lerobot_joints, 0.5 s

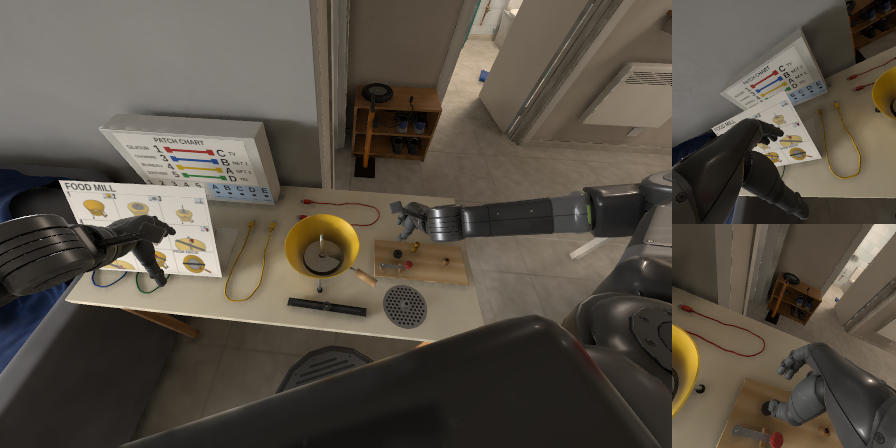R joints 73 71 -112 121 18 -57 117, 396 -316 880, 10 20 -97, 87 -50 -1, 38, tips 15 20 125, 24 73 126, 6 73 125, -10 40 66, -21 39 60. L joints 77 72 -86 135 47 -72 70, 385 253 1029, 0 0 -100, -100 0 0, 96, tips 15 12 123, 21 -106 124, 4 -106 125, -13 -107 122, -28 -104 102. Torso joints 385. Base. Head -16 54. Camera 61 -20 1467, 56 -16 -81, -27 -96 0
{"right_j1.pos": 72.9, "right_j2.pos": 71.0, "right_j3.pos": -112.4, "right_j4.pos": 121.0, "right_j5.pos": 17.8, "right_j6.pos": -56.5, "right_j7.pos": 116.8, "right_grip.pos": 39, "right_thumb_x.pos": 14.9, "right_thumb_y.pos": 20.1, "right_thumb_z.pos": 124.6, "right_index_x.pos": 23.5, "right_index_y.pos": 72.5, "right_index_z.pos": 125.8, "right_middle_x.pos": 6.4, "right_middle_y.pos": 73.1, "right_middle_z.pos": 125.0, "right_ring_x.pos": -10.1, "right_ring_y.pos": 39.9, "right_ring_z.pos": 66.1, "right_little_x.pos": -21.0, "right_little_y.pos": 39.1, "right_little_z.pos": 59.6, "left_j1.pos": 77.0, "left_j2.pos": 72.3, "left_j3.pos": -85.5, "left_j4.pos": 135.5, "left_j5.pos": 47.2, "left_j6.pos": -71.9, "left_j7.pos": 69.8, "left_grip.pos": 100, "left_thumb_x.pos": 15.0, "left_thumb_y.pos": 12.0, "left_thumb_z.pos": 123.1, "left_index_x.pos": 21.1, "left_index_y.pos": -105.7, "left_index_z.pos": 124.2, "left_middle_x.pos": 4.0, "left_middle_y.pos": -106.2, "left_middle_z.pos": 125.3, "left_ring_x.pos": -12.5, "left_ring_y.pos": -106.9, "left_ring_z.pos": 121.5, "left_little_x.pos": -28.1, "left_little_y.pos": -104.4, "left_little_z.pos": 102.2, "t1.pos": 385.2, "forward.pos": 0.0, "left.pos": 0.0, "turn_left.pos": 0.0, "pan.pos": -15.7, "tilt.pos": 54.3}

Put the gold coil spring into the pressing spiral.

{"right_j1.pos": 66.3, "right_j2.pos": 76.7, "right_j3.pos": -114.9, "right_j4.pos": 103.2, "right_j5.pos": 8.4, "right_j6.pos": -21.9, "right_j7.pos": 104.6, "right_grip.pos": 39, "right_thumb_x.pos": 14.8, "right_thumb_y.pos": 20.2, "right_thumb_z.pos": 124.6, "right_index_x.pos": 23.5, "right_index_y.pos": 72.6, "right_index_z.pos": 125.8, "right_middle_x.pos": 6.4, "right_middle_y.pos": 73.2, "right_middle_z.pos": 125.0, "right_ring_x.pos": -10.1, "right_ring_y.pos": 39.8, "right_ring_z.pos": 66.1, "right_little_x.pos": -20.7, "right_little_y.pos": 39.2, "right_little_z.pos": 59.6, "left_j1.pos": 77.0, "left_j2.pos": 72.3, "left_j3.pos": -85.5, "left_j4.pos": 135.5, "left_j5.pos": 47.2, "left_j6.pos": -72.0, "left_j7.pos": 69.8, "left_grip.pos": 100, "left_thumb_x.pos": 15.0, "left_thumb_y.pos": 12.0, "left_thumb_z.pos": 123.1, "left_index_x.pos": 21.1, "left_index_y.pos": -105.6, "left_index_z.pos": 124.2, "left_middle_x.pos": 4.0, "left_middle_y.pos": -106.2, "left_middle_z.pos": 125.3, "left_ring_x.pos": -12.5, "left_ring_y.pos": -106.9, "left_ring_z.pos": 121.5, "left_little_x.pos": -28.1, "left_little_y.pos": -104.4, "left_little_z.pos": 102.2, "t1.pos": 385.2, "forward.pos": 0.0, "left.pos": 0.0, "turn_left.pos": 0.0, "pan.pos": -15.6, "tilt.pos": 54.2}
